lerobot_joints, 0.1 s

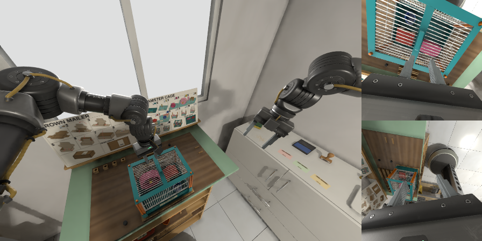R joints 123 57 -112 115 -72 28 16, 460 -326 1247, 0 31 -95, -70 -68 -22, 70. L joints 105 16 -115 107 -65 8 31, 488 114 1107, 0 -2 -100, -52 86 -2, 36. Torso joints 911. Base. Camera 135 -7 1619, 78 -4 -63, -6 -100 0
{"right_j1.pos": 123.3, "right_j2.pos": 57.1, "right_j3.pos": -112.5, "right_j4.pos": 114.7, "right_j5.pos": -72.0, "right_j6.pos": 28.2, "right_j7.pos": 15.6, "right_grip.pos": 64, "left_j1.pos": 104.8, "left_j2.pos": 15.5, "left_j3.pos": -114.6, "left_j4.pos": 106.6, "left_j5.pos": -65.0, "left_j6.pos": 7.9, "left_j7.pos": 31.0, "left_grip.pos": 32, "t1.pos": 911.4, "forward.pos": 0.0, "left.pos": 0.0, "turn_left.pos": 0.0}

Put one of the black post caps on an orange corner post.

{"right_j1.pos": 123.4, "right_j2.pos": 57.2, "right_j3.pos": -112.5, "right_j4.pos": 114.7, "right_j5.pos": -72.0, "right_j6.pos": 28.2, "right_j7.pos": 15.6, "right_grip.pos": 64, "left_j1.pos": 103.1, "left_j2.pos": 22.1, "left_j3.pos": -115.8, "left_j4.pos": 100.9, "left_j5.pos": -64.2, "left_j6.pos": 8.9, "left_j7.pos": 29.8, "left_grip.pos": 32, "t1.pos": 911.4, "forward.pos": 0.0, "left.pos": 0.0, "turn_left.pos": 0.0}
